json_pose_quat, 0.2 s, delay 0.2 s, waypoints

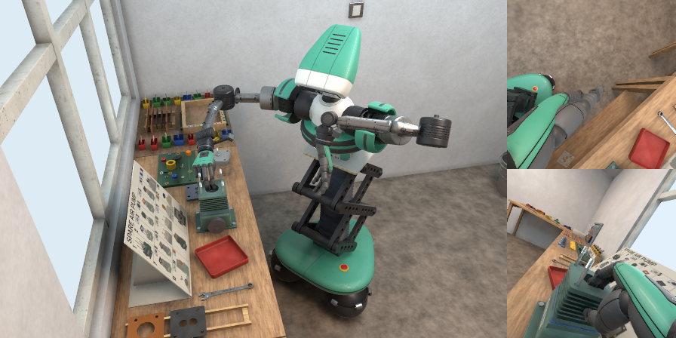R 628 -151 135, 31 45 -84, 69 50 52, 23, tips 9 28 123, 24 65 125, 5 67 126, -10 43 56, -22 42 51. L 471 159 208, 75 -35 -56, 30 -57 76, 10, tips 69 -88 87, 29 -110 120, 5 -116 127, -18 -109 121, -41 -93 105. Base. Camera 1450 824 1057, -61 -56 -56, -66 75 -4
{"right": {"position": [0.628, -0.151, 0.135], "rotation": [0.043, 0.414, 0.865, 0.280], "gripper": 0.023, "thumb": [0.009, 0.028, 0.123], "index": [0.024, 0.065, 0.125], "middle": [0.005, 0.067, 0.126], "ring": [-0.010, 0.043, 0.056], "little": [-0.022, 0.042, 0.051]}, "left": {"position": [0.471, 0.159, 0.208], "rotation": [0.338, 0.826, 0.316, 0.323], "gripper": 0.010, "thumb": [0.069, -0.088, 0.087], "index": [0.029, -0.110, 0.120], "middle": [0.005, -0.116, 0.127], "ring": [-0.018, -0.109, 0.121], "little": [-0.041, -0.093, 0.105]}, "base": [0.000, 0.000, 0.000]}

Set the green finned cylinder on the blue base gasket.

{"right": {"position": [0.627, -0.149, 0.143], "thumb": [0.009, 0.027, 0.123], "index": [0.024, 0.066, 0.125], "middle": [0.005, 0.068, 0.126], "ring": [-0.010, 0.042, 0.056], "little": [-0.021, 0.041, 0.051]}, "left": {"position": [0.470, 0.159, 0.209], "rotation": [0.341, 0.823, 0.318, 0.324], "gripper": 0.011, "thumb": [0.068, -0.087, 0.087], "ring": [-0.018, -0.110, 0.121]}, "base": [0.001, 0.000, 0.000]}
